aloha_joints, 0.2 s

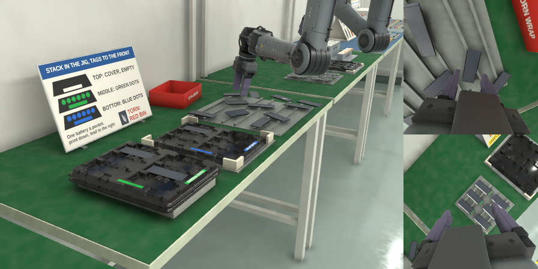R joints -2 0 28 124 2 -94 -2, 427 -459 228, 41 -23 -88, -46 -89 2, 94. L joints -4 9 -24 105 -7 -90 97, 404 136 58, 17 5 -98, 90 -42 13, 50. Torso joints 549. Base. Camera -527 1456 481, 61 -71 -36, -76 -65 1
[-0.066, 0.163, -0.425, 1.835, -0.116, -1.575, 1.701, 0.53, -0.035, 0.003, 0.482, 2.165, 0.028, -1.642, -0.027, 1.00, 0.549, 0.000, 0.000, 0.000]

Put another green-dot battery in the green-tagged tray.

[-0.077, 0.134, -0.377, 1.817, -0.129, -1.559, 1.664, 0.53, -0.035, 0.003, 0.483, 2.165, 0.028, -1.642, -0.028, 1.00, 0.549, 0.000, 0.000, 0.000]
